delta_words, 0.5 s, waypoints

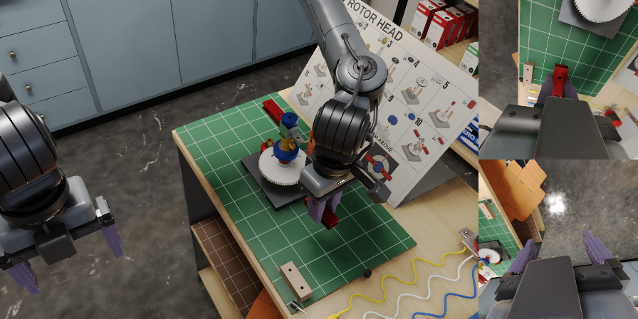R -209 492 263, 0 100 0, -88 0 -48, 94. L 147 654 453, 0 100 -1, 84 1 55, 22. Base. Camera 1619, 0 75 66, 100 0 0

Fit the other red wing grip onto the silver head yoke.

R right 0 tipaway 0 L left 5 up 54 away 72 cw 5 close 22 B500500500
